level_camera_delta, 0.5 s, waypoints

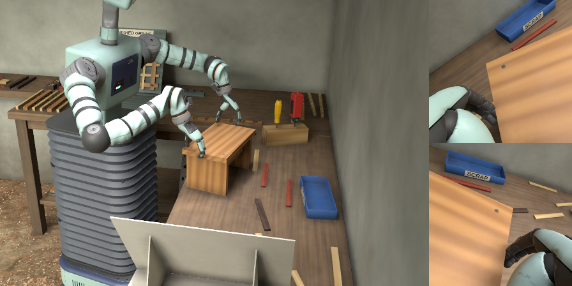R -58 727 1560, -3 94 34, 71 26 -66, 59, tips 13 6 105, 12 80 104, 2 75 105. L 57 726 1807, -34 92 -18, -94 -33 11, 58, tips 13 -5 105, 12 -79 104, 2 -74 105. Base. Camera 893, 1 41 91, 100 -2 0

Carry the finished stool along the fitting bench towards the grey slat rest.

R502481508502497499486t500501500i511486501m501498500 L495480493498503501486t500500500i512519501m501501500 B500500500
